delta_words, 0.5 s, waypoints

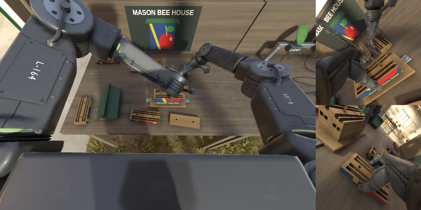R 149 553 478, 0 100 0, -100 0 -3, 52, tips 14 6 105, 18 71 105, 3 71 105, -11 71 102, -23 70 92. L 65 477 334, 0 100 0, -3 0 -100, 73, tips 13 4 105, 18 -82 106, 4 -82 106, -11 -82 102, -23 -82 89. Base. Camera 565, 0 88 47, 100 0 0

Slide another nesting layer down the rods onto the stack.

R up 63 cw 10 close 15t498531495i500482498m500492499r500496500l500498500 L up 130 tipaway 0 open 1t500500500i500500500m500501500r500500500l500499499 B500500500
